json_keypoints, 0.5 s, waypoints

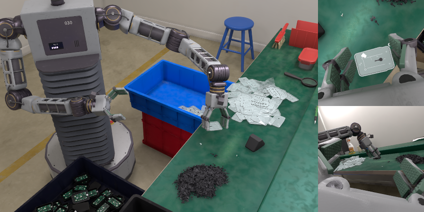R 507 245 163, 38 90 20, 83 -25 -49, 112. L 655 617 84, 39 -13 -91, 12 -97 19, 79. Camera 1664 188 1023, -78 14 -61, 20 98 -3
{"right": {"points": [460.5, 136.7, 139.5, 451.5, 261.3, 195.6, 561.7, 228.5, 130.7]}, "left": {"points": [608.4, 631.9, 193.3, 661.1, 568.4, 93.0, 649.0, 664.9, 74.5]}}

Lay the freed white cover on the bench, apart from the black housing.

{"right": {"points": [460.7, 136.7, 139.0, 451.7, 261.2, 195.3, 562.0, 228.5, 130.6]}, "left": {"points": [615.1, 653.6, 135.9, 675.5, 614.2, 30.1, 665.5, 703.2, 29.1]}}
